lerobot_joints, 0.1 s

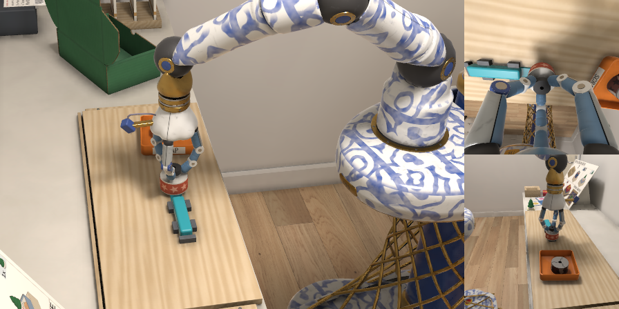R joints -17 49 -47 97 44 54 82, 532 -133 76, 0 0 -100, -64 -77 0, 24, tips 0 -19 146, 17 10 146, -18 9 146. Torso joints 536. Base. Camera 1024 992 1019, -39 -70 -59, -89 45 5
{"j1.pos": -16.8, "j2.pos": 49.3, "j3.pos": -47.2, "j4.pos": 97.0, "j5.pos": 43.8, "j6.pos": 54.0, "j7.pos": 81.8, "grip.pos": 17, "thumb_x.pos": 0.0, "thumb_y.pos": -19.0, "thumb_z.pos": 146.3, "index_x.pos": 17.2, "index_y.pos": 10.1, "index_z.pos": 145.9, "middle_x.pos": -18.0, "middle_y.pos": 9.3, "middle_z.pos": 146.0, "t1.pos": 536.2, "forward.pos": 0.0, "left.pos": 0.0, "turn_left.pos": 0.0}

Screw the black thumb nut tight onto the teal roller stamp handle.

{"j1.pos": -20.2, "j2.pos": 52.7, "j3.pos": -53.1, "j4.pos": 96.9, "j5.pos": 49.4, "j6.pos": 57.0, "j7.pos": 108.4, "grip.pos": 6, "thumb_x.pos": 0.0, "thumb_y.pos": -6.8, "thumb_z.pos": 140.1, "index_x.pos": 1.0, "index_y.pos": 0.7, "index_z.pos": 137.2, "middle_x.pos": -3.2, "middle_y.pos": -0.3, "middle_z.pos": 138.0, "t1.pos": 536.8, "forward.pos": 0.2, "left.pos": 0.2, "turn_left.pos": 0.0}
